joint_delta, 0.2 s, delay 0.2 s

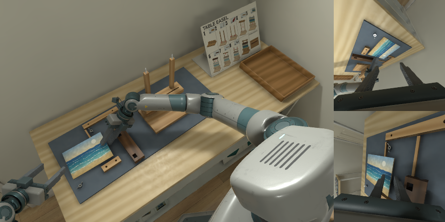R joints 47 25 -54 80 -107 60 -127, 703 -32 37, 20 62 -75, -23 -72 -66, 32. L joints 78 57 -94 98 -69 31 -37, 693 212 197, 38 -68 -62, 87 50 -1, 77. Torso joints 775. Base. Camera 144 192 1061, 36 -44 -82, -78 -63 -1

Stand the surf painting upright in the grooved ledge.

R501495498496497498502500 L500500500499501500499500 B500500500
